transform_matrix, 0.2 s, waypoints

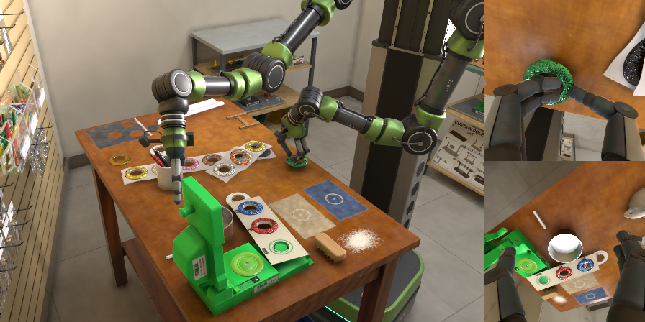R 793 -177 181, 0 0 -100, -66 -75 0, 126, tips 0 -84 141, 12 82 142, -12 83 142. L 290 -178 22, 1 7 -100, -16 -98 -7, 10, tips 0 14 129, 12 -12 131, -12 -13 131. Base. Camera 1387 571 827, -63 -57 -53, -67 74 1
right matrix: 0.752 -0.659 -0.001 0.793 -0.659 -0.752 -0.001 -0.177 -0.001 0.001 -1.000 0.181; gripper: 0.126; thumb: 0.000 -0.084 0.141; index: 0.012 0.082 0.142; middle: -0.012 0.083 0.142
left matrix: 0.987 -0.163 0.010 0.290 -0.163 -0.984 0.068 -0.178 -0.001 -0.069 -0.998 0.022; gripper: 0.010; thumb: 0.000 0.014 0.129; index: 0.012 -0.012 0.131; middle: -0.012 -0.013 0.131
base: 0.000 0.000 0.000

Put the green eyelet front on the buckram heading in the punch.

right matrix: 0.752 -0.659 -0.001 0.792 -0.659 -0.752 0.000 -0.176 -0.001 0.001 -1.000 0.180; thumb: 0.000 -0.084 0.140; index: 0.012 0.083 0.141; middle: -0.012 0.083 0.141
left matrix: 0.992 -0.128 0.007 0.309 -0.129 -0.989 0.069 -0.168 -0.002 -0.069 -0.998 0.051; gripper: 0.000; thumb: 0.000 0.011 0.128; index: 0.012 -0.009 0.130; middle: -0.012 -0.011 0.130
